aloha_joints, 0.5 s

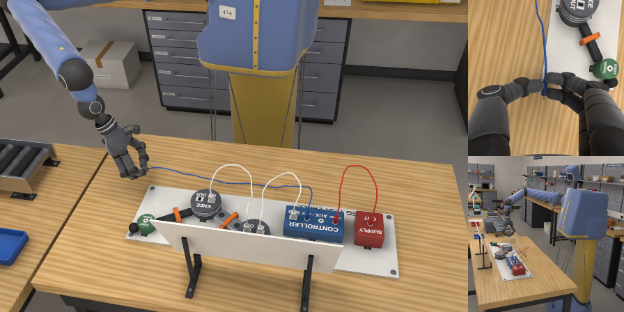R joints 99 53 -109 114 -56 14 142, 689 -185 84, -3 43 -90, 98 18 5, 2, tips 0 -15 159, 15 8 160, -15 11 160. Torso joints 719. Base. Camera 1508 419 1028, -69 -25 -68, -30 95 -5
[1.732, 0.921, -1.909, 1.984, -0.970, 0.243, 2.476, 0.02, 0.000, -0.015, 0.159, 0.015, 0.008, 0.160, -0.015, 0.011, 0.160, 0.719, 0.000, 0.000, 0.000]

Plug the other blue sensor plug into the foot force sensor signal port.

[1.477, 1.008, -1.742, 1.758, -0.537, 0.595, 2.575, 0.00, 0.000, 0.004, 0.146, 0.015, -0.007, 0.151, -0.015, -0.006, 0.151, 0.723, 0.000, 0.000, -0.001]
